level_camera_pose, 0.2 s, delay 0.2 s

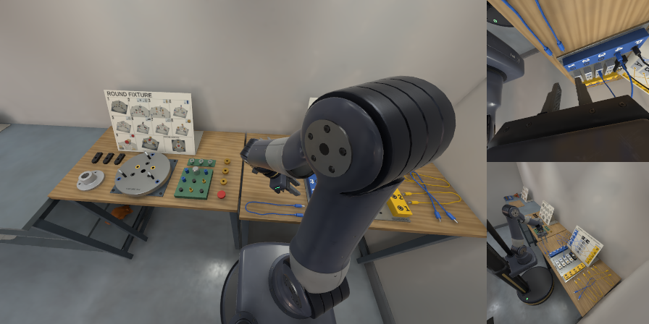R 190 524 304, 70 70 -13, 18 0 98, 30. Base. Camera 662, 0 78 63, 100 0 0
R548631326570570487518500598030 B500500500

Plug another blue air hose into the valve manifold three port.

R545644325576564491511501599030
